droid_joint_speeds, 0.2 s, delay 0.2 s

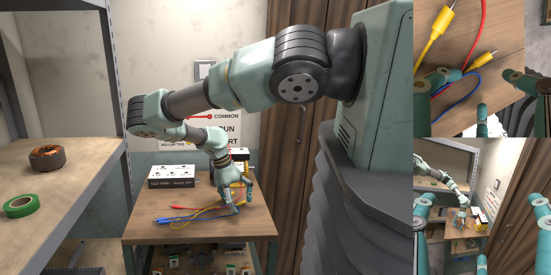R joints 44 36 -1 107 -91 99 -135, 449 -157 519, 3 100 -9, 95 -6 -29, 142, tips 0 -82 147, 71 41 147, -71 41 147. L joints 33 68 -68 101 102 -65 161, 348 345 30, -3 -35 -94, 49 -82 29, 70, tips 0 43 145, 37 -21 145, -37 -22 145. Torso joints 493. Base. Camera -415 251 558, 91 24 -35, 25 -97 -2

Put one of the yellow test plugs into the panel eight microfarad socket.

[0.00, 0.00, 0.00, 0.01, 0.00, 0.00, 0.00, 0.00, 0.000, 0.000, 0.000, 0.000, 0.000, 0.000, 0.000, 0.000, 0.000, 0.04, 0.10, 0.06, 0.02, 0.01, 0.03, 0.00, 0.68, 0.000, -0.045, -0.045, -0.037, 0.026, -0.038, 0.035, 0.020, -0.040, 0.000, 0.000, 0.000, 0.00]
